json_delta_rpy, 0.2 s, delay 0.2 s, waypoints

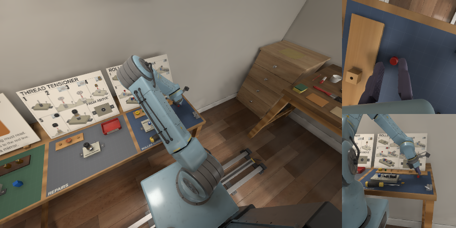R 532 -209 42, 21 -38 -90, -87 -49 0, 26. Camera 6 149 713, 55 -30 -78, -48 -88 0

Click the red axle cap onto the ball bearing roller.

{"arm": {"position": {"x": 0.0, "y": -0.1, "z": -15.0}, "rotation": {"roll": -0.5, "pitch": -0.2, "yaw": -0.6}}}
